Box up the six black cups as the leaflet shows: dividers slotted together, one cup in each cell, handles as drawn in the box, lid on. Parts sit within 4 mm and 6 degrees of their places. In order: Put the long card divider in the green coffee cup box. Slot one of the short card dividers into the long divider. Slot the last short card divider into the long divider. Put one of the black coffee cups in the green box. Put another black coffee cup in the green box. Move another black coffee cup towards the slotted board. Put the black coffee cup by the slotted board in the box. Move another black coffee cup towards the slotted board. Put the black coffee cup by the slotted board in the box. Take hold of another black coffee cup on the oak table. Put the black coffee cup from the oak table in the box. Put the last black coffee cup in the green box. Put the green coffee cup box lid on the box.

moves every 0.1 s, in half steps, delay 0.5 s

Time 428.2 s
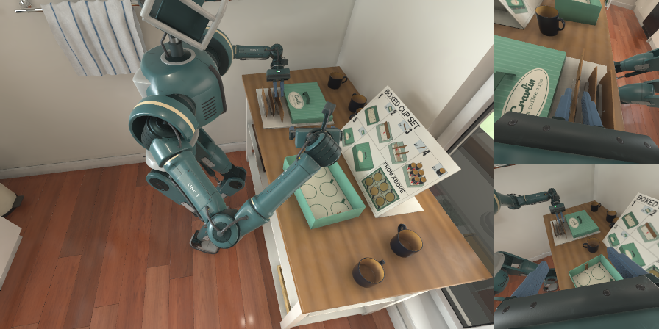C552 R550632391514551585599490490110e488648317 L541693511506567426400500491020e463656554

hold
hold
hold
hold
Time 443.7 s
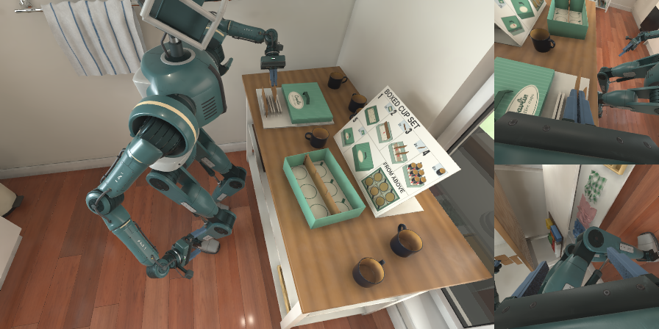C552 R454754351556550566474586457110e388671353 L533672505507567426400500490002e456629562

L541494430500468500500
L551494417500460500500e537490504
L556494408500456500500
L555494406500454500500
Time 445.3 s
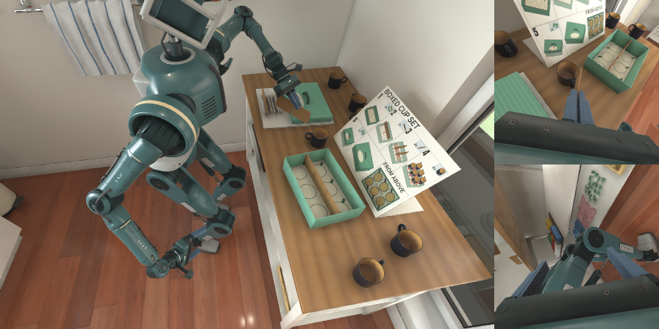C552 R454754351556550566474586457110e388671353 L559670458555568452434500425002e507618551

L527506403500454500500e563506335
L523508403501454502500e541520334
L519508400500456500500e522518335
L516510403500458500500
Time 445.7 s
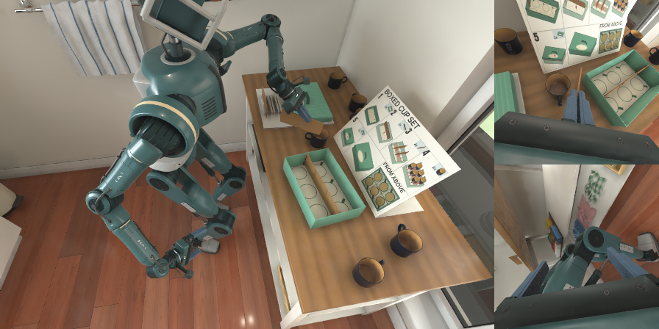C552 R454754351556550566474586457110e388671353 L567670438568567472462500408002e534619523

L513510411500462500500
L510508423500468500500
L506506443500476500500
L504504465500484500500e485494446
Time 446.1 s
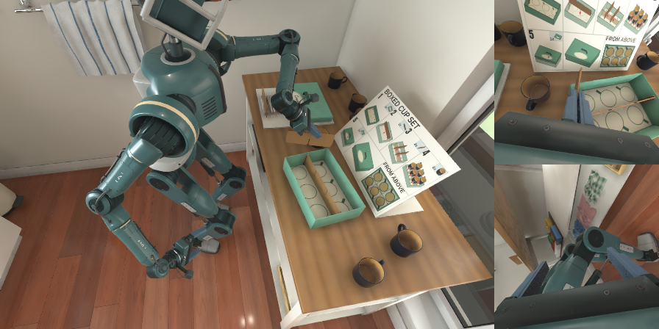C552 R454753351556550566474586457110e388671353 L573672418574568496495500400002e544621489

L503502486
hold
L500500500
hold
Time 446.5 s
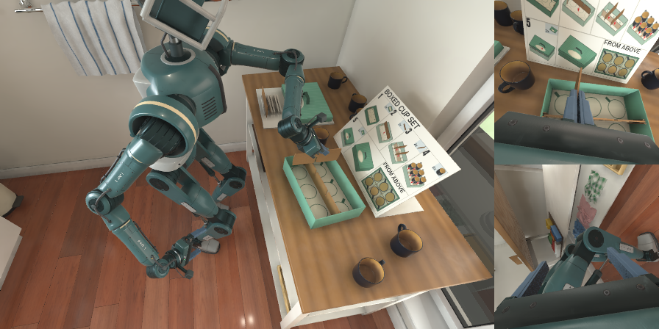C552 R454754351556550566474586457110e388671353 L575674400572567516521500402002e540625464

L502504499
L504512500
L505522502
L503526501
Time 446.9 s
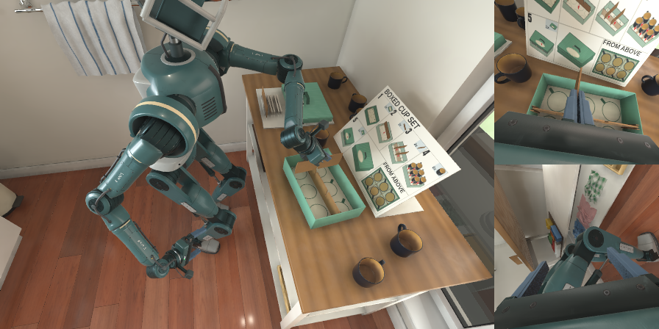C552 R454754351556550566474586457110e388671353 L576674397571567519526500404002e539624460

L501532502
L500542500
L500554500
L499556498
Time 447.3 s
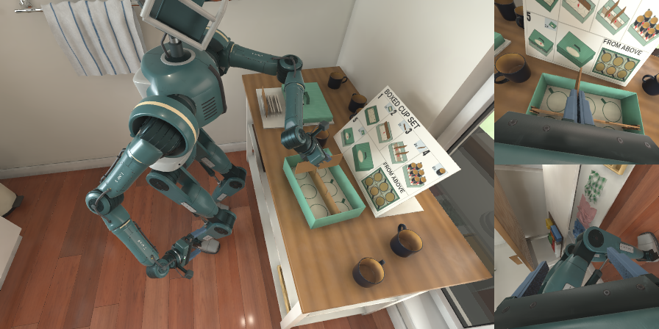C552 R454754351556550566474586457110e388671353 L576676397571567519526500403002e539625460

L500552500
L500542500
L500530500
hold
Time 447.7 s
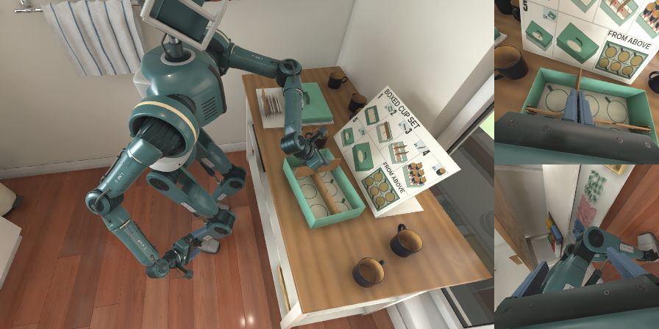C552 R454754351556550566474586457110e388671353 L577685397571567519526500403002e539630460

L498504501
hold
hold
L500502500499498503512
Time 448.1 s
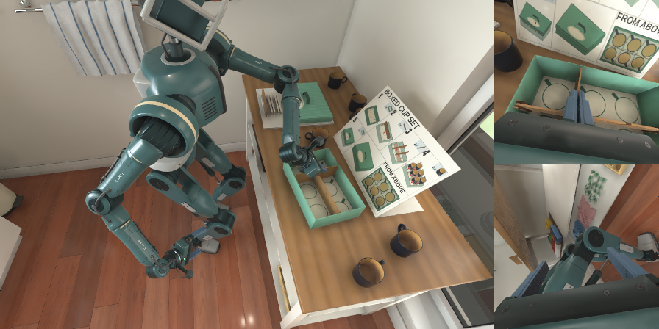C552 R454754351556550566474586457110e388671353 L577694397572567519526500403002e537635458

hold
L500500500501500502500
hold
L500488500
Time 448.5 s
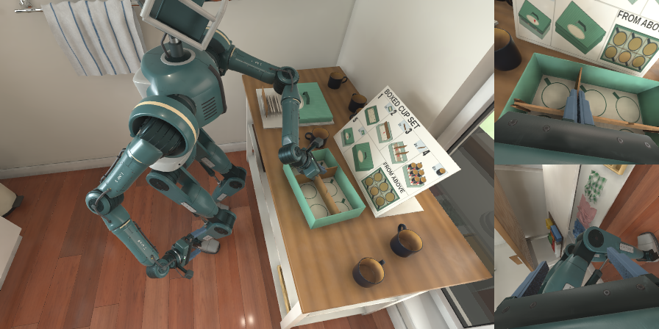C552 R454754351556550566474586457110e388671353 L577694397572566519526500403002e537635458

L500460500
L500436511500504500500
L498430540500516500500
L498438571500528500503
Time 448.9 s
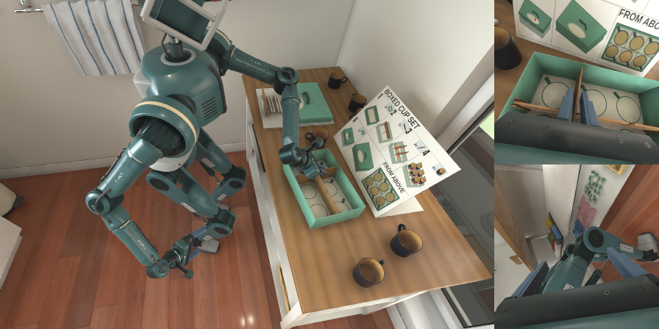C552 R454754351556550566474586457110e388671353 L576694397571567519526500403014e537635458

L496454591500536500500
L493466599500542500504
L491472604500544500500e495462664
L489472605500542500500e474464664
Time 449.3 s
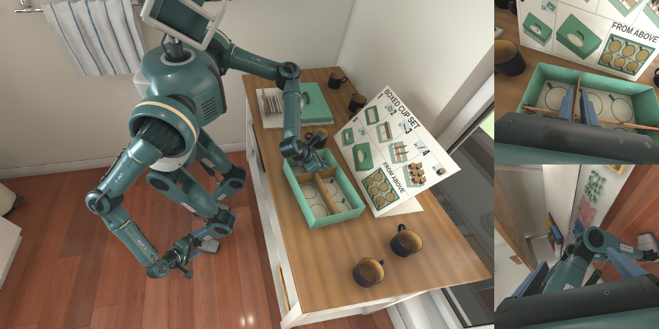C552 R454754351556550566474586457110e388671353 L576685399572567518524500403014e539631460

L487474604500542500500e454466664
L480480603500542500503e433474665
R500500500 L473484602500540500500
L464492603501540502500
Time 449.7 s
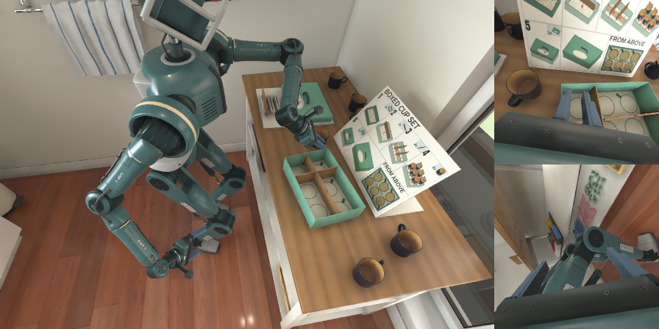C552 R454754351556550566474586457110e388671353 L575675420574567495493500400019e543620495

L459494601500540500500
L456502594500538500500
L457506580500538500500
L456508569500538500500
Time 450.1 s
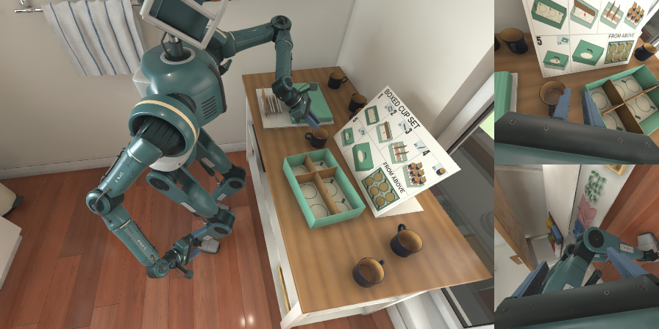C552 R454754351556550566474586457110e388671353 L571671442569567473464500407022e530615529

L456508565500536500500
L456510563502536499500
L457512561502536499500
L451514563502536499500e401528513
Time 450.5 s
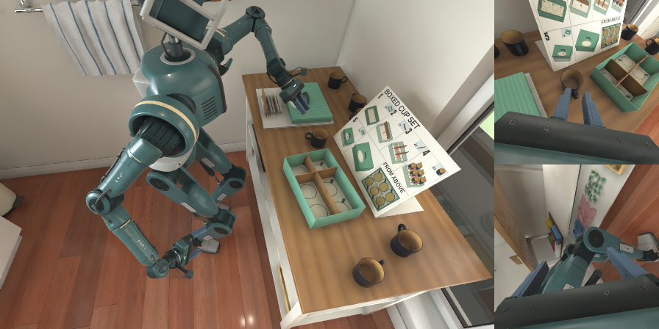C552 R454754351556550566474586457110e388671353 L562671461558568455439500421022e502617554

L448518565500536500500
L440520568500538500500
L432526574500542500500
L426526576500544500500e425530489
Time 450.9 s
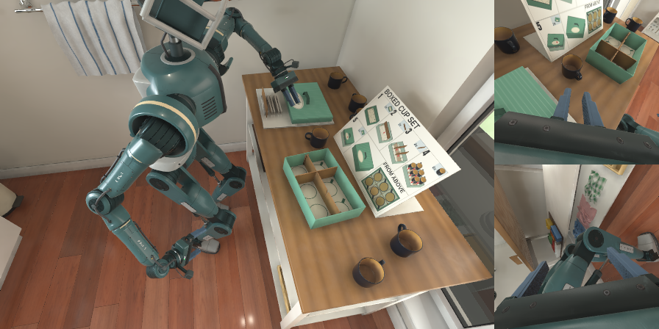C552 R454754351556550566474586457110e388671353 L552673475545568442421500439022e478622562

L427526573500542500500
L437524565500536500500
L450520550503528501500
L467514534503520501500
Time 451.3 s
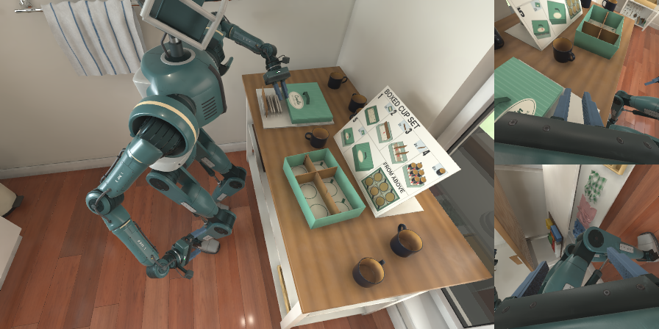C552 R454754351556550566474586457110e388671353 L540677489528568432408500461022e459628562

L484508518
L494504507
hold
hold
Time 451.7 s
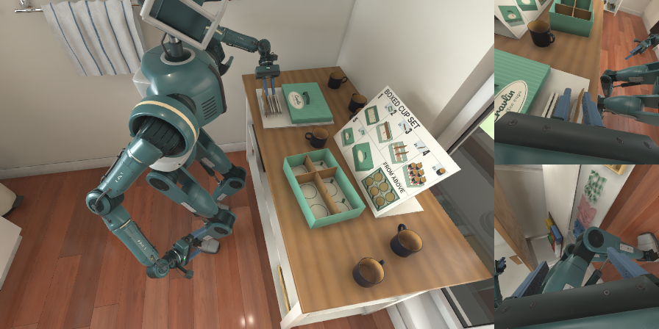C552 R454754351556550566474586457110e388671353 L527681502511567427401500485022e449631560

L499524498500502500500
L499544498498504501497e514506503
L500552500
L500544500
L500528500
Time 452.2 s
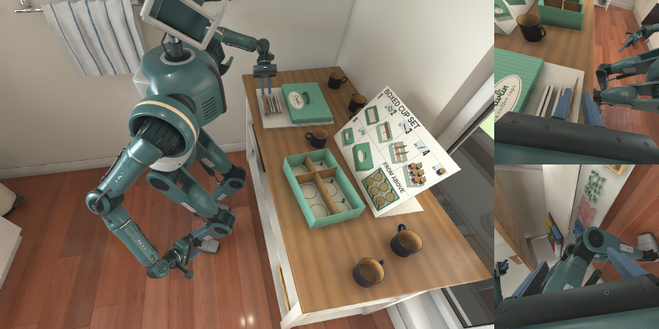C552 R454754351556550566474586457110e388671353 L524682505508567427401500490022e448631560

hold
hold
L500500500500500500481
hold
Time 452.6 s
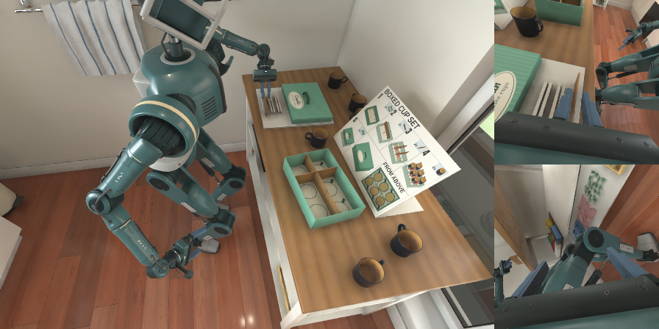C552 R454754351556550566474586457110e388671353 L524691505506567426400500492019e451632560

hold
hold
hold
hold
